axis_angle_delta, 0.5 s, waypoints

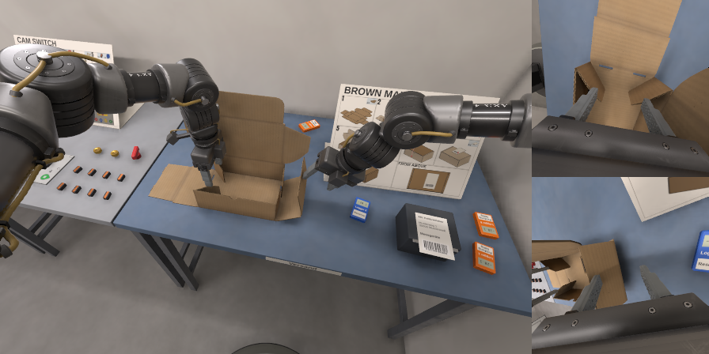R 567 -132 933, 28 36 -89, -16 -90 -41, 68. L 614 169 908, 1 0 -100, 99 -17 1, 77. Base. Head 2 50. Camera 123 1 1466, 65 2 -76, 3 -100 0

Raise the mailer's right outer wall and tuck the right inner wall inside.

right position: 0.5 1.7 -0.4; rotation: 0.75 -0.58 -0.30 2.7; gripper: 6.8
left position: 0.2 0.2 -1.2; rotation: -0.24 0.85 -0.47 0.3; gripper: 7.8
base: 0.0 0.0 0.0
